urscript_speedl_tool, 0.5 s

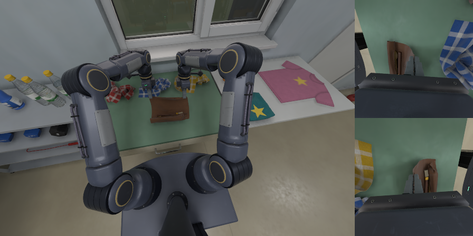R 44 579 489, 4 97 -26, 12 -26 -96, 2. L -166 569 480, 3 97 -26, -12 26 96, 2. Base. Head -10 60. Camera 1432, 0 87 49, 100 0 0

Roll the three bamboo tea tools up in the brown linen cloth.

speedl(in_tool([0.000, -0.073, 0.051, -0.13, -0.01, 0.00]), a=5) # right
rq_move(247) # right
speedl(in_tool([0.000, 0.080, 0.060, 0.16, 0.00, 0.00]), a=5) # left
rq_move(248) # left
set_base([0.000, 0.000, 0.000])
set_head([0.00, 0.00])
